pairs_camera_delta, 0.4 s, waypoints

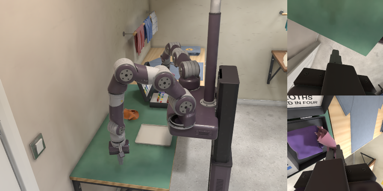R 209 -198 2207, 17 50 85, 14 -87 48, 10. L -113 330 1276, 5 84 55, 100 -8 3, 0. Base. Camera 1040, -6 -88 -47

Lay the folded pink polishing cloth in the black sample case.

R: position x=-10 y=+93 z=-26 rotation rx=-2.1 ry=-0.1 rz=+0.4 grip=-5 | L: position x=+0 y=+0 z=+0 rotation rx=+0.1 ry=+0.0 rz=+0.0 grip=+1
